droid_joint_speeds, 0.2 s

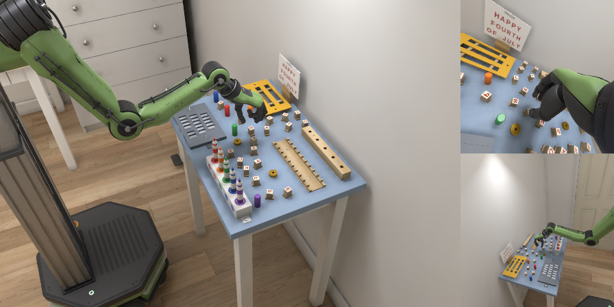R joints 21 8 86 -72 16, 604 -235 100, 1 3 -100, 96 -28 0, 26, tips 15 26 124, 23 67 125, 6 68 125, -10 40 66. Torso joints 777. Base. Camera 112 -1147 927, 30 66 -69, 89 -45 -4

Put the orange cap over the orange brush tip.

[0.41, -0.39, -0.76, 0.34, -0.70, 0.72, 0.000, 0.000, 0.000, 0.000, 0.000, 0.000, 0.000, 0.000, 0.000, 0.000, 0.000, 0.000, 0.000, 0.000, 0.000, 0.00]
